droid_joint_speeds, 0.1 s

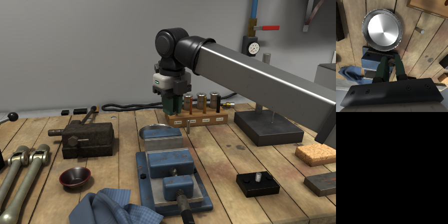R joints 6 103 267 269 0 -103 -165, 979 -111 124, 0 0 -100, -36 -93 0, 17. Camera 595 455 412, 53 -75 -40, -82 -57 0

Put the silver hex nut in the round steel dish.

[-0.01, -0.16, 0.050, 0.051, 0.00, 0.16, 0.06, 1.00]
